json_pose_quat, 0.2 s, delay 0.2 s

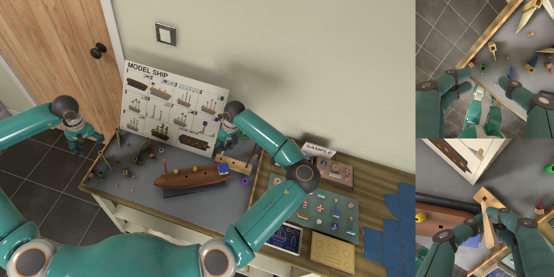R 525 -295 945, 0 1 -100, 44 -90 0, 0, tips 0 -6 145, 12 10 147, -12 3 144. L 487 220 984, 1 0 -100, 35 -94 0, 40, tips 0 29 146, 12 -28 147, -12 -27 147. Base. Camera -24 -143 1839, 55 -8 -83, -2 -100 8
{"right": {"position": [0.525, -0.295, 0.945], "rotation": [0.003, -0.975, -0.224, -0.003], "gripper": 0.000, "thumb": [0.000, -0.006, 0.145], "index": [0.012, 0.010, 0.147], "middle": [-0.012, 0.003, 0.144]}, "left": {"position": [0.487, 0.220, 0.984], "rotation": [0.000, 0.984, 0.176, 0.003], "gripper": 0.040, "thumb": [0.000, 0.029, 0.146], "index": [0.012, -0.028, 0.147], "middle": [-0.012, -0.027, 0.147]}, "base": [0.000, 0.000, 0.000]}

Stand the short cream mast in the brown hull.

{"right": {"position": [0.512, -0.288, 0.971], "rotation": [-0.001, -0.936, -0.352, -0.017], "thumb": [0.000, 0.002, 0.141], "index": [0.012, -0.003, 0.141], "middle": [-0.012, 0.001, 0.143]}, "left": {"thumb": [0.000, 0.029, 0.145], "index": [0.012, -0.027, 0.146], "middle": [-0.012, -0.027, 0.146]}}
